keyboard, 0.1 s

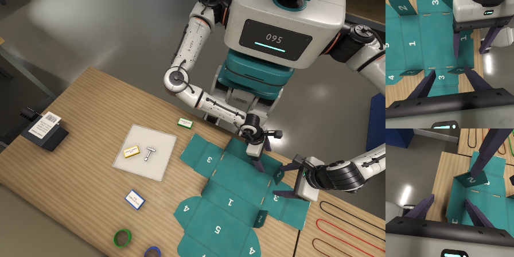R 350 791 221, 49 83 -27, -44 -3 -90, 98. L 361 709 114, -14 98 11, 44 -4 90, 91. Base. Camera 809, 3 91 42, 100 -3 0

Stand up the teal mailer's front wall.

R> a2 r1 s5 x33 L> a1 f1 s2 x2
